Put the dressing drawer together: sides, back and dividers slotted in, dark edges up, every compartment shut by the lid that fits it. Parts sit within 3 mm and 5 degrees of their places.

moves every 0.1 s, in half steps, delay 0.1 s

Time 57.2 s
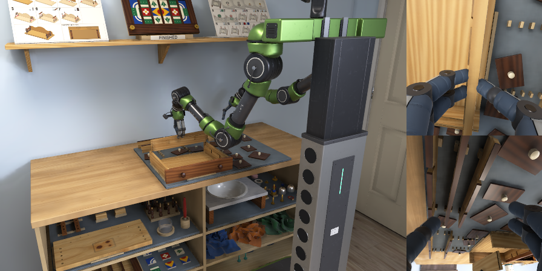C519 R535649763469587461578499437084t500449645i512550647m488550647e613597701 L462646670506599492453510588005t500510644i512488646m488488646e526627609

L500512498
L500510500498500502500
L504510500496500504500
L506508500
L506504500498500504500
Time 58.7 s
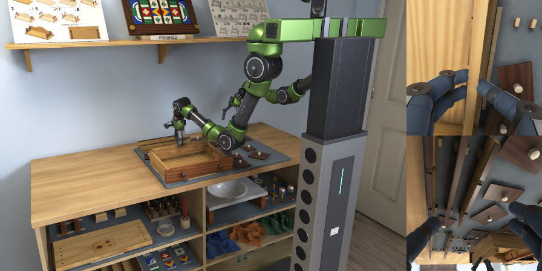C519 R535649763469587461578499437084t500449645i512550647m488550647e613597701 L462662671505599490453511587005t500510644i512488646m488488646e530630606

L502508500t500501500i500499500m500499500
Lt500502500i500498500m500498500
Lt500503500i500497500m500497500
Lt500504500i500496500m500496500
Lt500508501i500494500m500494500
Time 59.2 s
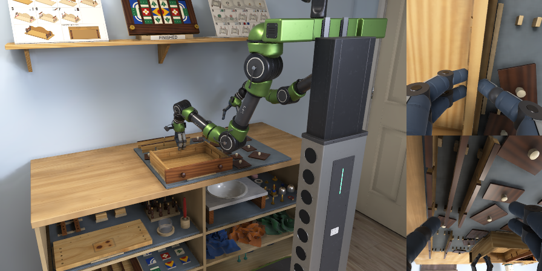C519 R535649763469587461578499437084t500449645i512550647m488550647e613597701 L462663671504599490453511587013t500514645i512484647m488484647e530630606

Li500496500m500496500
hold
hold
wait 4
L502492498t500499500i500501500m500501500
L502472500t500496499i500504499m500504499
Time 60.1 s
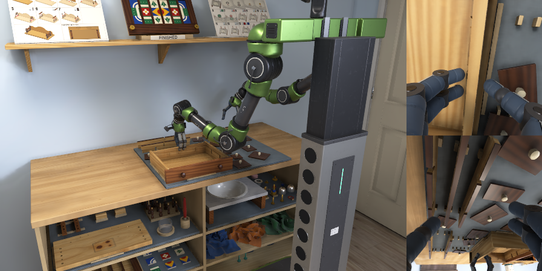C519 R535649763469587461578499437084t500449645i512550647m488550647e613597701 L462663671504599490453511587023t500520646i512480647m488480647e530630606

L502452504t500499500i500501500m500501500
L500450510i500501500m500501500
L499462522
L492476550
L485484585502500500500
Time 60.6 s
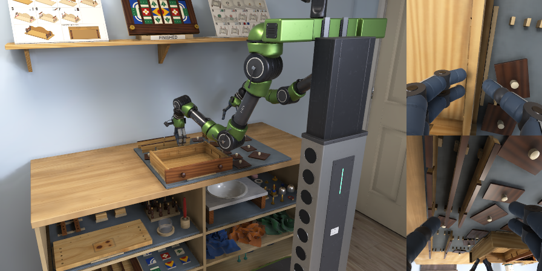C519 R535649763469587461578499437084t500449645i512550647m488550647e613597701 L462656673504599490453510587020t500519645i512482647m488482647e527628610

L480488611
L478490625
L478490631
L478492631
L478494625502500502500
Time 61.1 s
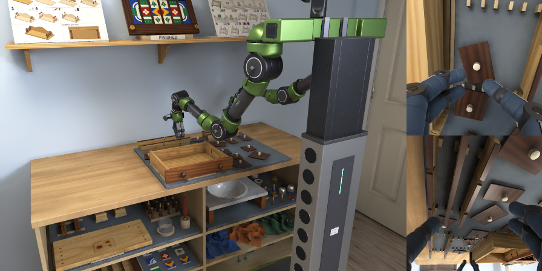C519 R535649763469587461578499437084t500449645i512550647m488550647e613597701 L457654697505599491453510587020t500519645i512482647m488482647e519616626

L480496619504500502500
L482500609
L485502597
L490502564
hold
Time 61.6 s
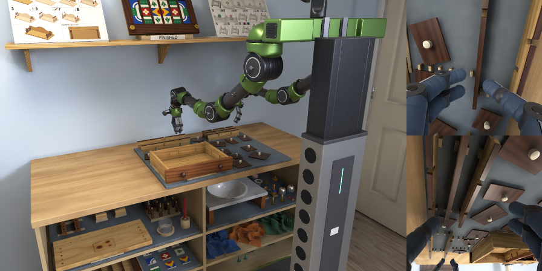C519 R535649763469587461578499437084t500449645i512550647m488550647e613597700 L453654720505600492453510588020t500519645i512482647m488482647e512599642

hold
hold
L502498498
hold
hold
